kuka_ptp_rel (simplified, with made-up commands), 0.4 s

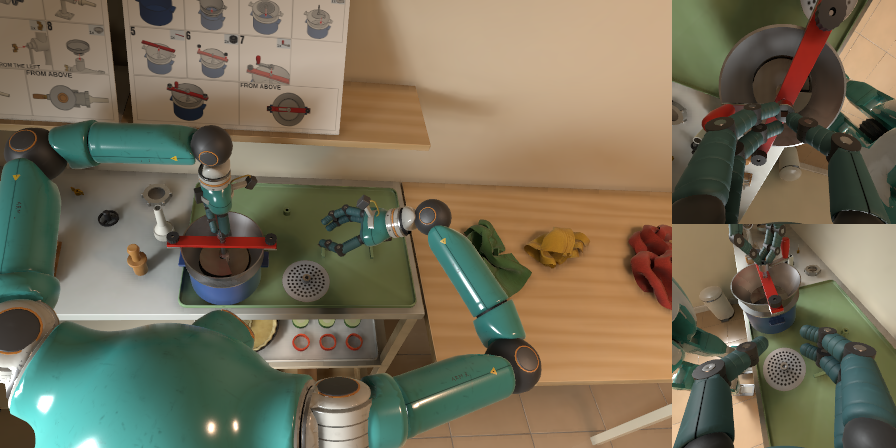R joints 55 76 -34 106 -49 64 -146, 439 -159 212, 1 83 -56, 100 -2 -1, 35, tips 0 -26 145, 12 26 146, -12 26 147. L joints 102 50 -67 107 -75 95 -64, 399 69 198, -5 -1 -100, -81 -58 4, 4, tips 0 11 143, 12 -13 145, -12 -7 145. Torso joints 474. Base. Camera -162 -180 1033, 61 1 -79, 18 -98 13

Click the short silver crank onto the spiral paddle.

R: GRIP(34.9)
L: PTP_REL {A1 -0.44, A2 -0.05, A3 -0.23, A4 0.22, A5 -0.48, A6 -0.36, A7 0.04}
L: GRIP(0.0)
